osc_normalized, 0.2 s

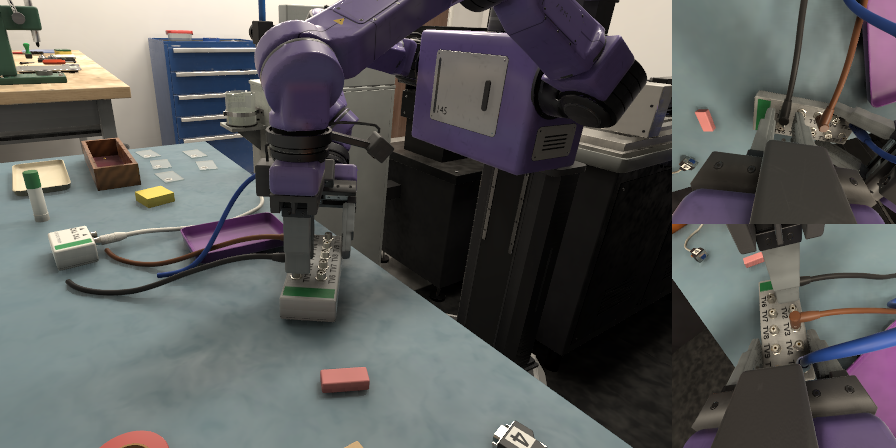R 560 217 833, 40 66 -64, 86 -51 0, 64. L 615 278 860, 0 1 -100, -51 -86 -1, 26. Camera 799 707 1115, -43 -80 -41, -89 46 3

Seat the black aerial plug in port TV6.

[0.000, 0.000, -0.030, -0.017, 0.011, 0.000, -0.16, 0.000, 0.000, 0.000, 0.000, 0.000, 0.000, 0.44]
